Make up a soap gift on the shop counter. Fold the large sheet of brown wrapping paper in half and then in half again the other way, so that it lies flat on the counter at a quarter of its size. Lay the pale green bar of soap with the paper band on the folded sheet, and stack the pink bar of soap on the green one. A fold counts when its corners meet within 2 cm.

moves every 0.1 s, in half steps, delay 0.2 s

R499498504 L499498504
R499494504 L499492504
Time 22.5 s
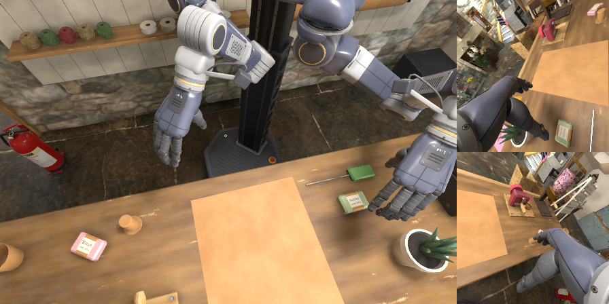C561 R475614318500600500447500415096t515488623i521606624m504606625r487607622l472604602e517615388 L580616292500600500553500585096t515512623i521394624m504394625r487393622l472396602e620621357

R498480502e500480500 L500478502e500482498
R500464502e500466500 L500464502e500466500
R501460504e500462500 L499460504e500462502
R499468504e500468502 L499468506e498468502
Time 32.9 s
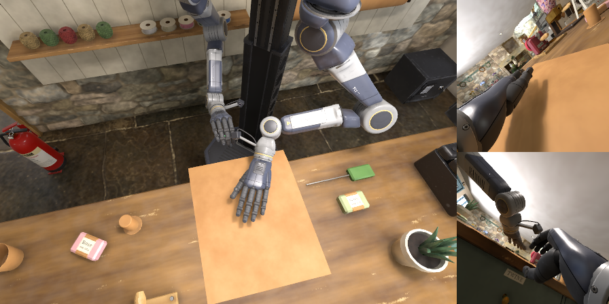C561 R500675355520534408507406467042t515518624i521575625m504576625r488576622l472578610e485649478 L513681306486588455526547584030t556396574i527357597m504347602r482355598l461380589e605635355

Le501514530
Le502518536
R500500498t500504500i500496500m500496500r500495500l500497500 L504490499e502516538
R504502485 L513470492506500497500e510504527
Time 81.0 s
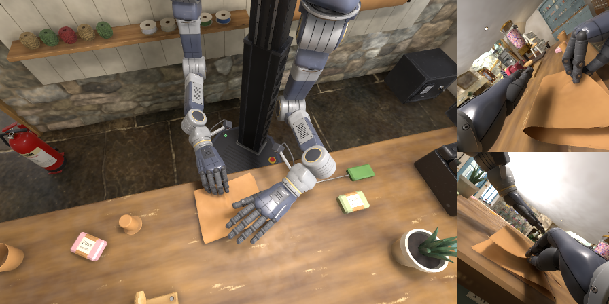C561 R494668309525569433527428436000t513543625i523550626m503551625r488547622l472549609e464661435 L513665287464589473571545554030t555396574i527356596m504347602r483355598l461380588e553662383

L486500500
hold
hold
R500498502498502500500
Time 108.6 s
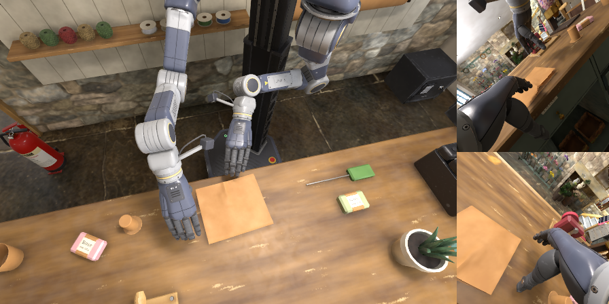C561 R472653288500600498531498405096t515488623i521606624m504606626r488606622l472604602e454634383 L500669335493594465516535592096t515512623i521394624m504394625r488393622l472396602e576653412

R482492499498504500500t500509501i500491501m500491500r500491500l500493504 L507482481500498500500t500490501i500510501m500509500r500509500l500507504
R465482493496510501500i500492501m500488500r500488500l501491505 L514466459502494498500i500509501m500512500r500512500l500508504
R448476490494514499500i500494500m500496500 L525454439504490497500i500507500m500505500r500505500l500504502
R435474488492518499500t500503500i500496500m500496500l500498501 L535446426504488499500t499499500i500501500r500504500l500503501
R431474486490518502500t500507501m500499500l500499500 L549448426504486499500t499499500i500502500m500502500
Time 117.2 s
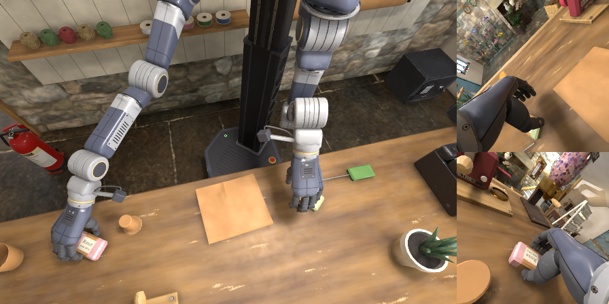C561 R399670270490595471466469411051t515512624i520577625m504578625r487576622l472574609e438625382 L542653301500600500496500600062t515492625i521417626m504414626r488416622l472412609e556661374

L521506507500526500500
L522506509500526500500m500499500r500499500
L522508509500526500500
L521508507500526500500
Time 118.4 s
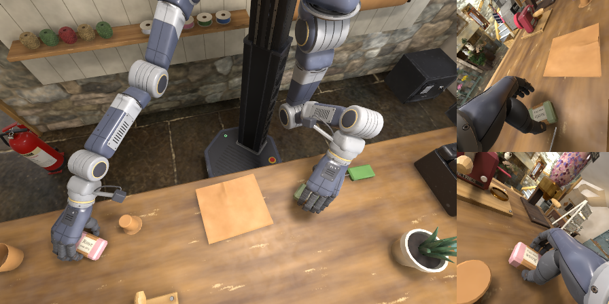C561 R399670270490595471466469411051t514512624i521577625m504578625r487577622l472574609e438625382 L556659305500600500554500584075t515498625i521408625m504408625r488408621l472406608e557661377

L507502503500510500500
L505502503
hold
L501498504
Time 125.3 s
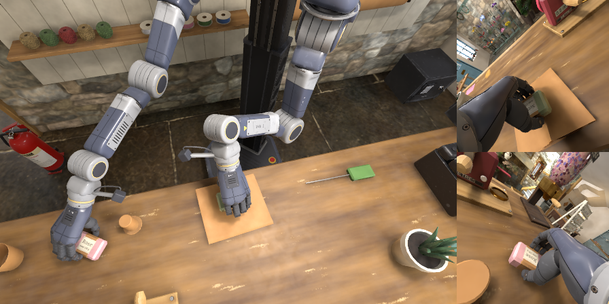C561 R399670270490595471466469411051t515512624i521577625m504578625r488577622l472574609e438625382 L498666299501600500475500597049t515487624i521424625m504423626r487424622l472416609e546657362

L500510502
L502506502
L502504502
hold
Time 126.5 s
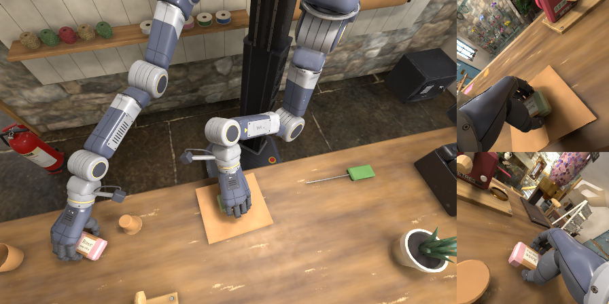C561 R399670270490595471466469411051t515512624i521577625m504578625r488577622l472574609e438625382 L499667300500600500475500597049t515487624i521424625m504423626r487424622l472416609e547658363

L527506520500496500500
L519514515
L509516509
L505514503
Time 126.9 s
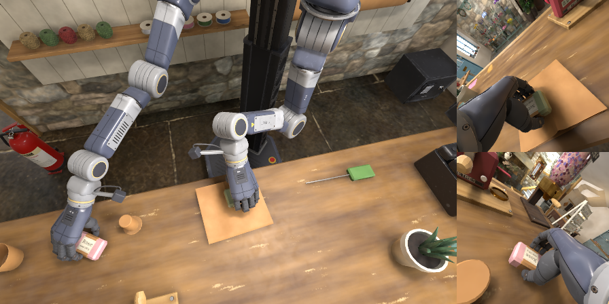C561 R399670270490595471466469411051t515512624i521577625m504578625r488577622l472574609e438625382 L504668304500600500472500596049t515487624i521424625m504423626r487424622l472416609e549659367

L502510502
L500506502
L500502502
L500500502
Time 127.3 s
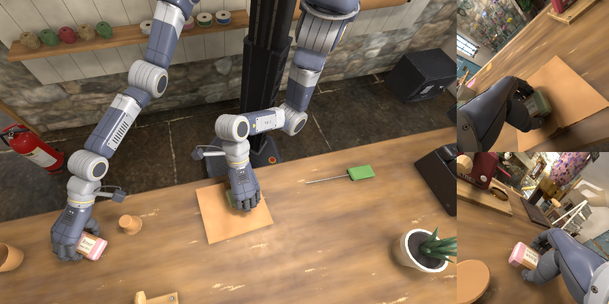C561 R399670270490595471466469411051t515512624i521577625m504578625r488577622l472574609e438625382 L505671304500600500472500596049t515487624i521424625m504423626r487424622l472416609e551660371

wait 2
Lt499488499i499507499m501504499r501502500l500501500
Lt501500500i500501500m500501500r500501500l500499500
Lt500501500i500498500m500498500r500498500l500498500
Lt500502500i500497500m500497500r500497500l500496500
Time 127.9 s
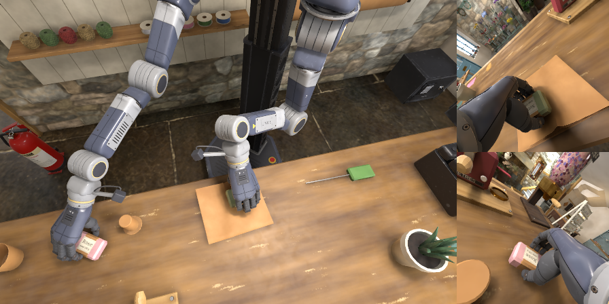C561 R399670270490595471466469411051t515512624i521577625m504578625r488577622l472574609e438625382 L505672304500600500472500596049t515488625i521424625m504423626r488423622l472417609e551660371

Lt500503500i500496500m500496500r500495500l500496500
Lt500507500i500492500m500491500r500491500l501496500
Lt500508500i500489500m500489500r500489500l501495499
Lt500505500l500496499
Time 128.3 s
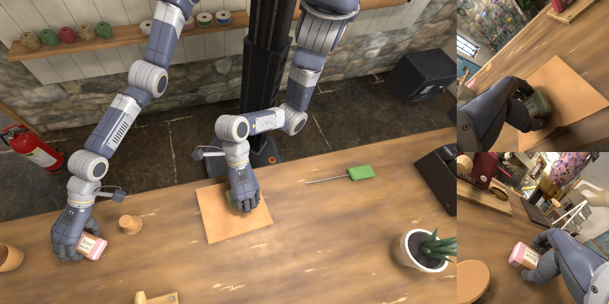C561 R399670270490595471466469411051t515512624i521577625m504578625r488577622l472574609e438625382 L505672304501600500472500596057t515491625i521420626m504420626r487419622l472411609e551660371

Ll500498499
hold
Lt500499500r500499500
L500498502
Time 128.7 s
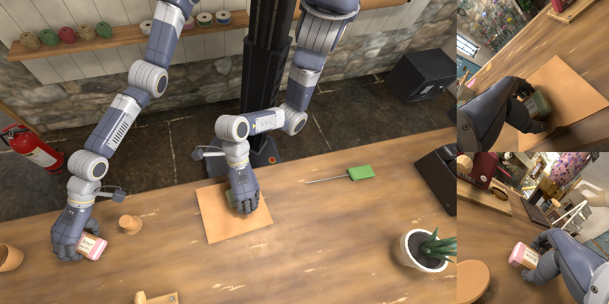C561 R399670270490595471466469411051t515512624i521577625m504578625r488577622l472574609e438625382 L505672304501600500472500596073t515498625i521410626m504410626r487410622l473409608e551660371

R500494502 L500486502l499497499
R501486504 L500468502
R503474504 L507444503498500500500
R504460501500498500500 L517422503496500499500
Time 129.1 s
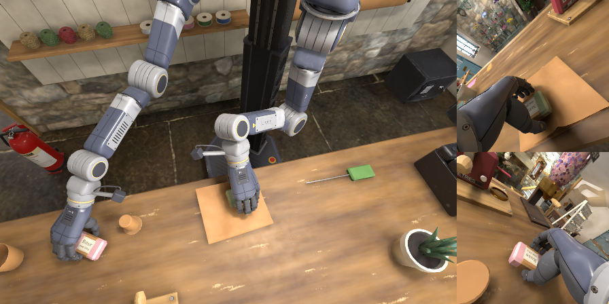C561 R399670270490595471466470411051t515512624i521577625m504578625r488576622l472574609e438625382 L505669304501600500472500596072t515497625i521410626m504410626r487409622l473410609e551660370

R516444498500492500500 L541420504493502497500
R531428493500488500500 L572438505490504498500
R553430490500486500500 L592456508490502498500
R573444487498486500500 L600466507490502498500
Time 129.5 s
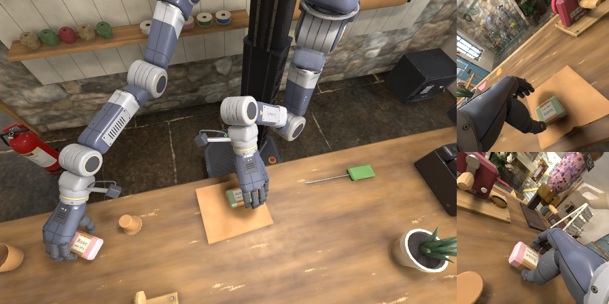C561 R401660269491595471470470410051t515512624i521577625m504578625r488576622l472574609e438625382 L511654304502600496473504596072t515497625i521410625m504410626r487409622l473409609e548658364

R583462489500484500500 L600470505490504498500
R588476494500484500500 L600472505491502497500
R589486502500484500500 L600476503491502497500
R591494512500484500500 L602482502491502497500
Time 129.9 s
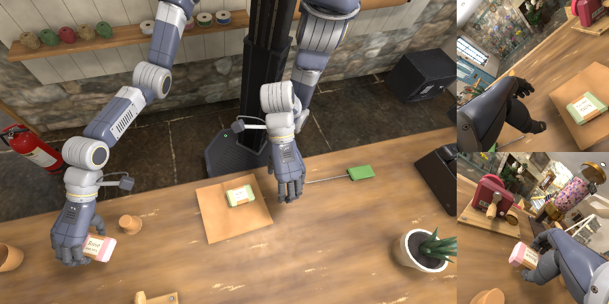C561 R417649266494595470481469407051t515512624i521577625m504578625r488576622l472574609e441625381 L533646305503599488476512596072t515497625i521410625m504410626r487409622l473409609e554661373

R589494523500484500500 L592486504491502497500
R587494529500484500500 L576490504493502497500
R586496533500484498500 L557494503495500497500
R584500535500484498500t500528495r499497499 L541498502496500499500
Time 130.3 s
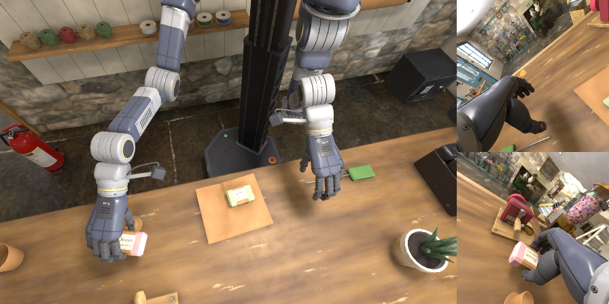C561 R438648269497595469492469405051t515512624i521577625m504578625r488576622l472574609e447631383 L554643305504598482478518596072t515497625i521410625m504410626r487409622l473409609e556661381

R585502537500484500500 L525498502
R583502542500486500500 L510498502
R582502544500486500500
R580504546500486500500
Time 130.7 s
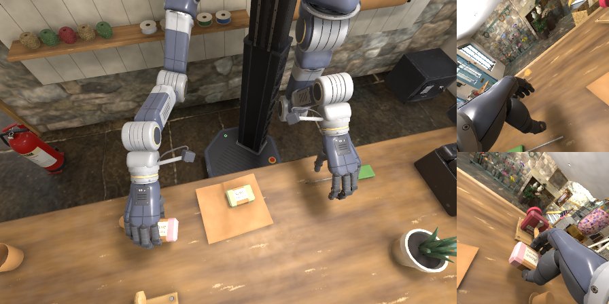C561 R459648278501595469505469405051t514512624i521577625m504578626r487575621l472574609e453640390 L562642305504598480478520595072t515497625i521410625m504410626r487409622l473409609e555661383

R578506548500486500500
R578506548502488500500
R580506548502486498500
R578506547500486500500
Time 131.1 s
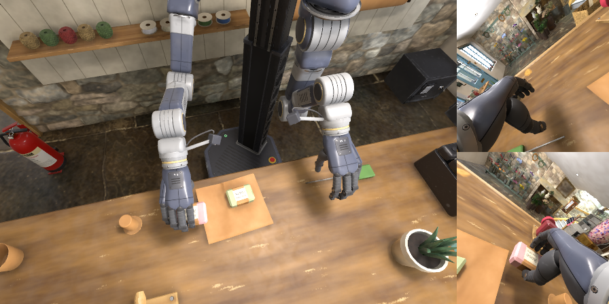C561 R475650287504595469513469406051t514512624i521577625m504578626r487575621l472574609e457645395 L562642305505598480478520595072t515497625i521410625m504410626r487409622l473409609e555661383

R578508547500488500500
R578512548500488500500
R570512544500488500500
R556510536500490500500
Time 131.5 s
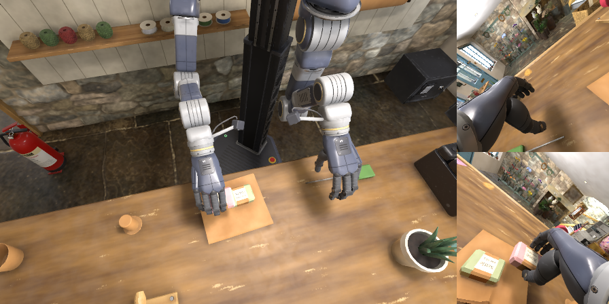C561 R493652298507595470523469408051t514512624i521577625m504578626r487575621l472574609e461650400 L562642305505598480478520595072t515497625i521410625m504410626r487409622l473409609e555661383

R543508528500492498500
R530506522500494498500
R519504515
hold
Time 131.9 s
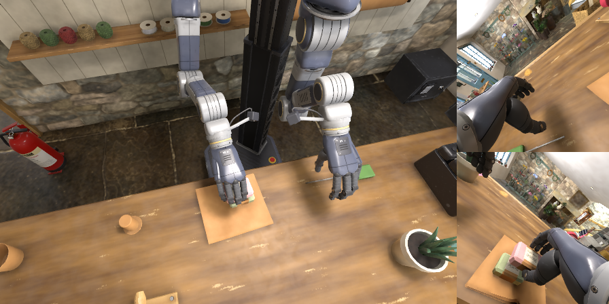C561 R505655305510595470529469410051t514512624i521577625m504578626r487575621l472574609e464653405 L562642305505598480478520595072t515497625i521410625m504410626r487409622l473409609e555661383

hold
hold
hold
hold
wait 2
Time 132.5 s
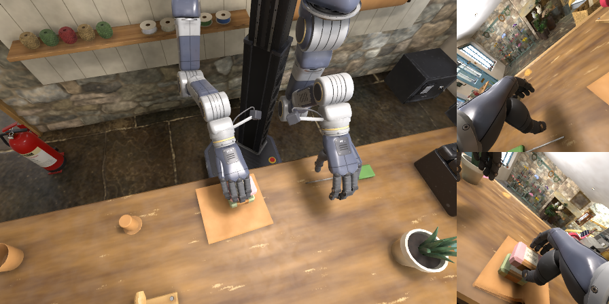C561 R506655306510595470530469410051t514512624i521577625m504578626r487575621l472574609e464653405 L562642305505598480478520595072t515497625i521410625m504410626r487409622l473409609e555661383

R500508500504500501500
R502518498509502503500
R504522497511502504500
R504520497511502504500
R504516499
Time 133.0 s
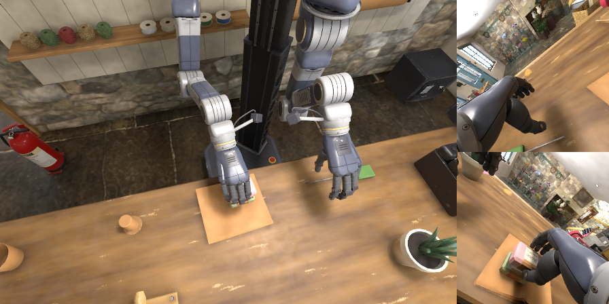C561 R506658305508596475529473408051t514512624i521577625m504578626r487575621l472574609e464652404 L562642305505598480478520595072t515497625i521410625m504410626r487409622l473409609e555661383

R500512502t502528495i500485497r501499501
R499508504
R499504504
hold
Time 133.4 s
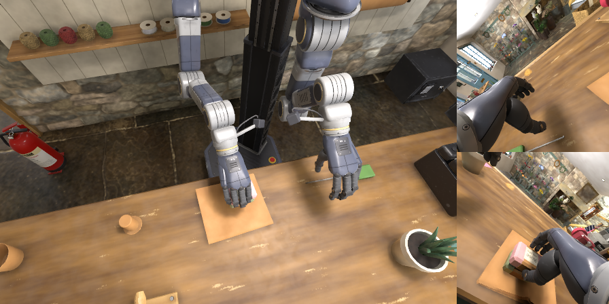C561 R507662305506597478529477407051t514512624i521577625m504578626r487575622l472574609e465652403 L562642305505598480478520595072t515497625i521410625m504410626r487409622l473409609e555661383

Rr500498500
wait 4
R501502504
hold
hold
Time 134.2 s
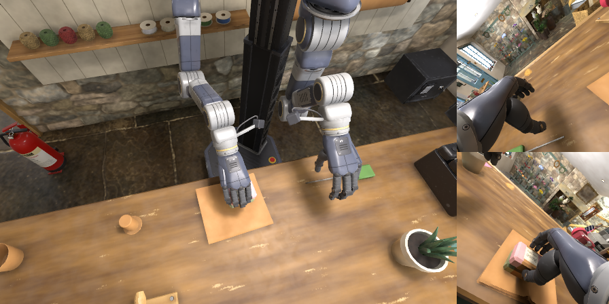C561 R507662305506597478529477407051t514512624i521577625m504578626r488575622l472574609e465652403 L562642305505598480478520595072t515497625i521410625m504410626r487409622l473409609e555661383

hold
R501502504t501514499i500492499m500495499r500499500
R500504502t501500500i500499500m500499500r500499500
Rt500499500i500502500m500502500r500502500l500502500
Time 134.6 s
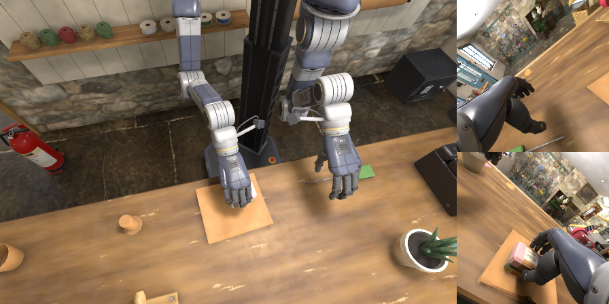C561 R507662305506597478529477407051t514512624i521577625m504578626r488575622l472574609e465652404 L562642305505598480478520595072t515497625i521410625m504410626r487409622l473409609e555661383

R499502504t500498500i500503500m500503500r500504500l500503500
R499500504t500497500i500504500m500504500r500505500l500505500
R498496502t500494500i500508500m500507500r500509501l500512500
R498478500t501489500i500514500m500513500r500515501l501517499
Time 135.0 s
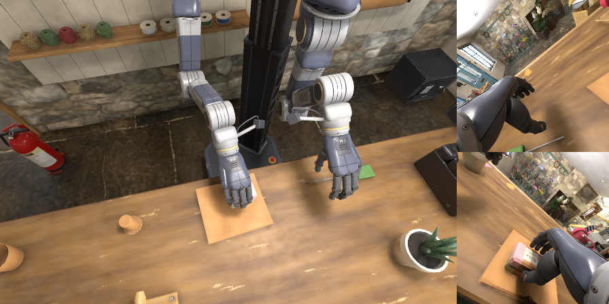C561 R507662305506597478529477407058t514508624i521581625m504582626r488578621l472577609e465652404 L562642305505598480478521595072t515497625i521410625m504410626r487409622l473409609e555661383

R496456501t501492500i500511500m500511499r500517500
R492430503500502500500r500510499
R481416505500504500500r500503499l500503499
R450428506500506498500
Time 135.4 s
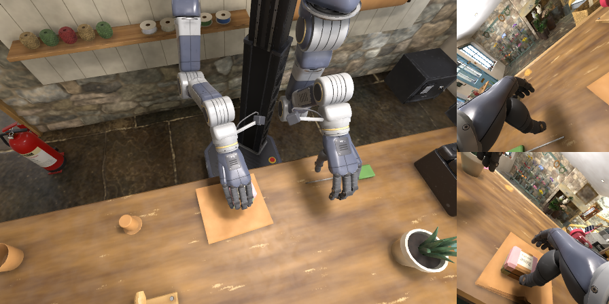C561 R507656305506597478529477407079t515499624i521593626m504593625r488594622l473593608e465651402 L562642305505598480478520595072t515497625i521410625m504410626r487409622l473409609e555661383

R420450506500508498500
R406460509498510498500t500501500
R405462511498510500500
R407464513498510500500
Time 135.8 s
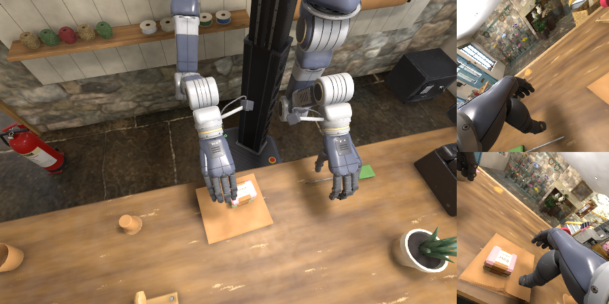C561 R494642305506597477524477406080t515499624i521594626m504594625r488595621l473595607e462648397 L562642305505598480478520595072t515497625i521410625m504410626r487409622l473409609e555661383

R409468512498510500500
R421476512500508500500
R437482510500506500500
R455486509498506500500
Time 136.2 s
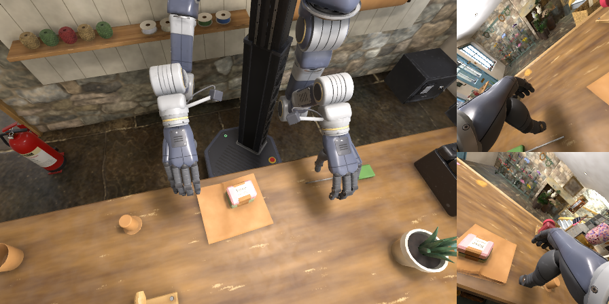C561 R473635307505597475516475405080t515499624i521594626m504594625r488595621l473595607e457647397 L562642305505598480478520595072t515497625i521410625m504410626r487409622l473409609e555661383

R469492507
R484496504
hold
hold
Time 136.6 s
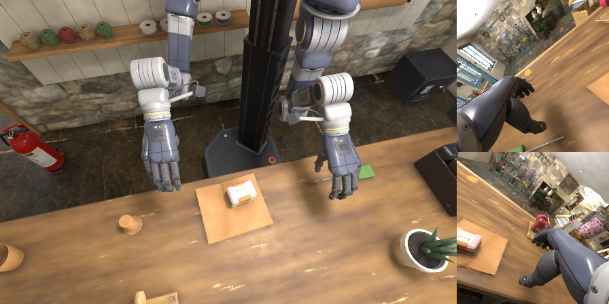C561 R464633308504597475513474404080t515499624i521594626m504594625r488595621l473595607e453647398 L562642305505598480478521595072t515497625i521410625m504410626r487409622l473409609e555661383

hold
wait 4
R515514490504498501500
R531530477510494502500
R542546469515490504500
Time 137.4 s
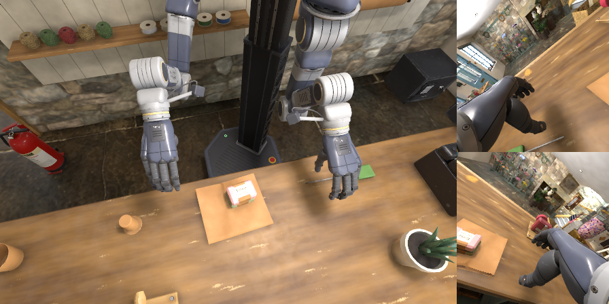C561 R464632308504597475513475404080t515499624i521594626m504594625r488595621l473595607e453647397 L562642305505598480478520595072t515497625i521410625m504410626r487409622l473409609e555661383

R545560465517486503500
R539572468519484503500
R531578475519486503500
R518584487513490504500
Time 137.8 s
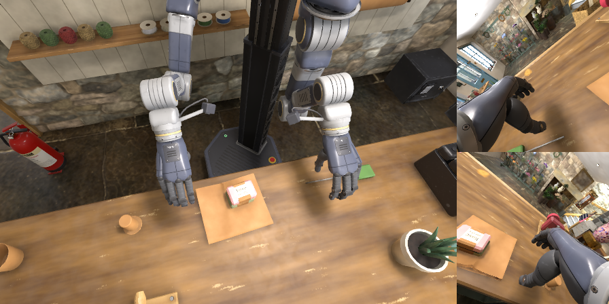C561 R474645301503599488523488403080t515499624i521594626m504594625r488595621l473595607e456643392 L562642305505598480478521595072t515497625i521410625m504410626r487409622l473409609e555661383

R508586497509492503500
R500574502
R498556502
R499540504
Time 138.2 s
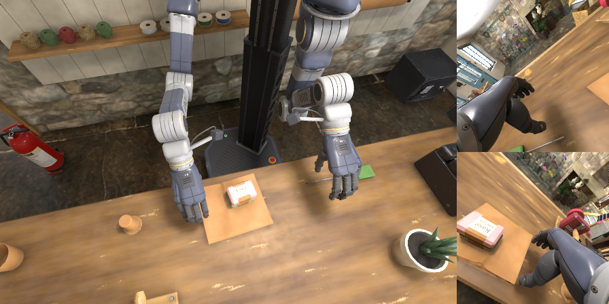C561 R477664298501600498530498405080t515499624i521594626m504594625r488595621l473595607e457645394 L562642305505598480478520595072t515497625i521410625m504410626r487409622l473409609e555661383

R498526502
R498520502
R498514502
R500508502
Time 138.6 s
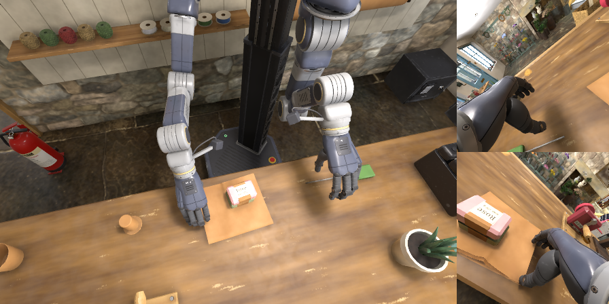C561 R477672298501600498530498405080t515499624i521594626m504594625r488595621l473595607e457646396 L562642305505598480478520595072t515497625i521410625m504410626r487409622l473409609e555661383

R501508504
hold
R499508504
hold
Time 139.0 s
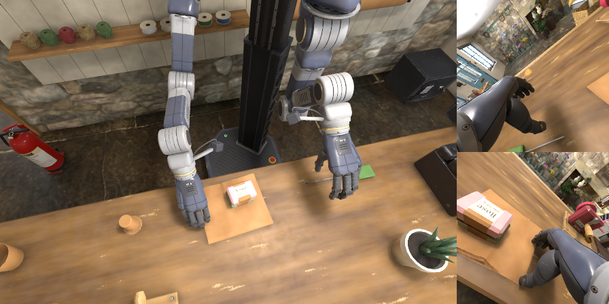C561 R477673298501600498530498405080t515499624i521594626m504594625r488595621l473595607e457647396 L562642305505598480478521595072t515497625i521410625m504410626r487409622l473409609e555661383

hold
Rt500501501
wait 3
R499498504m500499500r500498500l500498501
R499484504t500505500i500498500m500498500r500494500l500495502
R499462504t500508500i500496500m500497500
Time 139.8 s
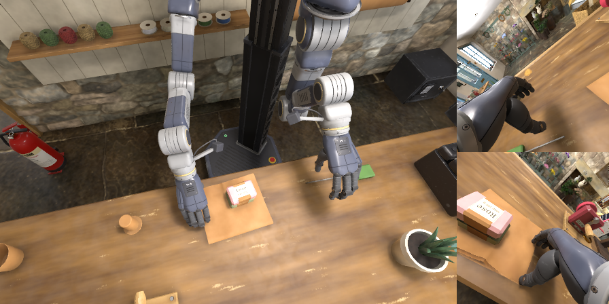C561 R477673298501600498530498405080t515499625i521594626m504594625r488595621l473595607e457646396 L562642305505598480478521595072t515497625i521410625m504410626r487409622l473409609e555661383

R499442504i500496500
R493428509494504499500t500496500i500502500m500502501r500505500l500504498
R482418515488506498500l500505498
R468420525485506496500t500494499m500502500
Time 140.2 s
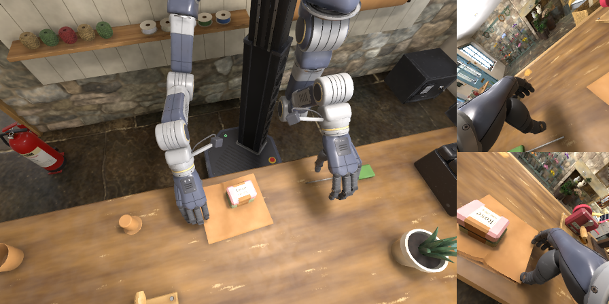C561 R477666298501600498530498405070t515506625i521591626m504592625r488589621l472591609e457645394 L562642305505598480478520595072t515497625i521410625m504410626r487409622l473409609e555661383

R457430533487506496500
R455446533489506496500
R460462529491506497500
R471474523496504499500
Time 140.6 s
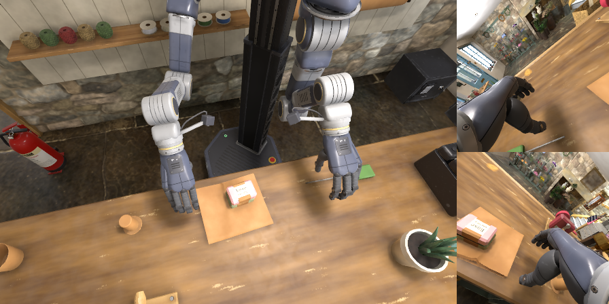C561 R469647303503599487524486404079t515500624i521594626m504594625r488595621l473595607e454647397 L562642305505598480478520595072t515497625i521410625m504410626r487409622l473409609e555661383

R480482517498502498500
R489492510
hold
hold
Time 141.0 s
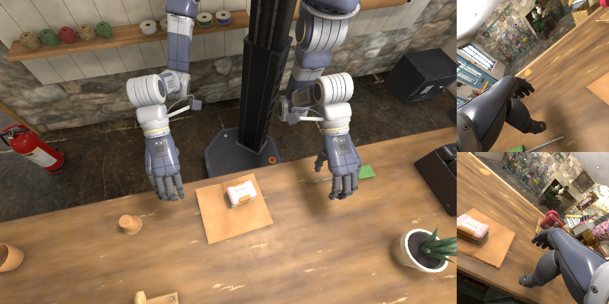C561 R463643307504598483522482404079t515500624i521594626m504594625r488595621l473595607e452647398 L562642305505598480478520595072t515497625i521410625m504410626r487409622l473409609e555661383

hold
hold
hold
hold
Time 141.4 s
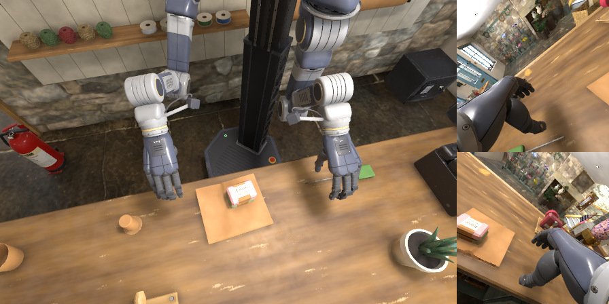C561 R463642307504598483522483404079t515499624i521594626m504594625r488595621l473595607e452647398 L562642305505598480478520595072t515497625i521410625m504410626r487409622l473409609e555661383

hold
hold
hold
hold
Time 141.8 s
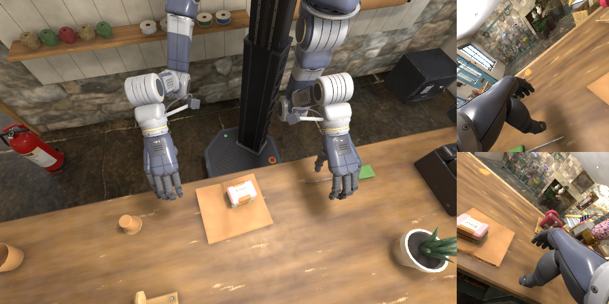C561 R463642307504598483522483404079t515499624i521594626m504594625r488595621l473595607e452647398 L562642305505598480478521595072t515497625i521410625m504410626r487409622l473409609e555661383

done
